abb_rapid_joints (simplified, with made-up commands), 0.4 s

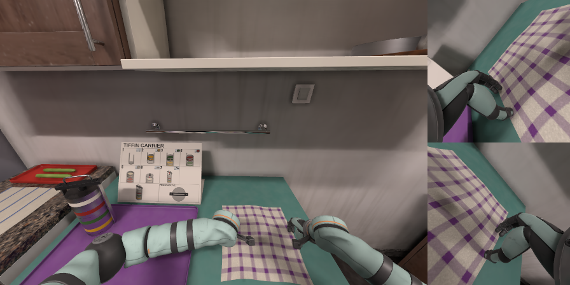R joints 29 54 -26 113 57 -87 71, 511 -280 25, 0 -1 -100, 100 -2 0, 43, tips 12 11 104, 18 68 105, 3 67 105. L joints 67 22 -66 93 58 -103 111, 516 -28 25, -1 0 -100, -100 2 1, 44, tips 13 -11 104, 17 -68 105, 4 -68 105. Torso joints 222. Base. Camera 170 2 578, 90 4 -43, 4 -100 -1
T_ROB_R: MoveAbsJ [28.9,53.9,-26.1,112.7,57.2,-86.8,70.7], v10, fine, tool0;
T_ROB_R: g_MoveTo 43.5;
T_ROB_R: Set_thumb [12.4,11.3,104.2];
T_ROB_R: Set_index [17.7,67.7,105.5];
T_ROB_R: Set_middle [3.5,67.2,105.3];
T_ROB_L: MoveAbsJ [67.3,21.7,-65.8,93.2,57.9,-103.1,110.9], v10, fine, tool0;
T_ROB_L: g_MoveTo 44.0;
T_ROB_L: Set_thumb [12.6,-11.3,104.4];
T_ROB_L: Set_index [17.4,-67.7,105.4];
T_ROB_L: Set_middle [3.6,-68.1,105.0];
Set_torso [222.5];
Set_base [0.0,0.0,0.0];

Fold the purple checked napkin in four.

T_ROB_R: MoveAbsJ [28.1,52.9,-26.7,111.3,55.0,-84.5,69.6], v40, fine, tool0;
T_ROB_R: Set_thumb [12.2,11.3,104.5];
T_ROB_R: Set_index [17.7,67.8,104.9];
T_ROB_R: Set_middle [3.5,67.4,105.4];
T_ROB_L: MoveAbsJ [66.2,21.3,-66.8,91.8,55.5,-100.6,110.1], v40, fine, tool0;
T_ROB_L: g_MoveTo 43.9;
T_ROB_L: Set_thumb [12.8,-11.3,104.4];
T_ROB_L: Set_index [17.4,-67.8,105.4];
T_ROB_L: Set_middle [3.6,-68.3,105.0];
Set_base [0.0,0.1,0.0];
